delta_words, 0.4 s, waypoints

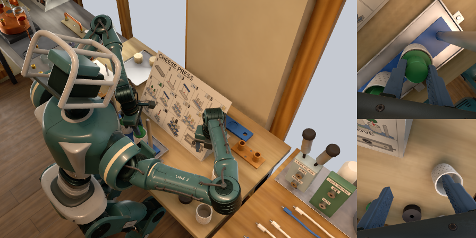R 118 1082 699, 0 100 -1, 96 0 -27, 76. L -163 1101 820, 16 99 -2, -16 0 -99, 30. Base. Camera 1213, 0 78 62, 100 0 0

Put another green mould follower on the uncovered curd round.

R right 0 L down 13 tipaway 0 close 30 B500500500
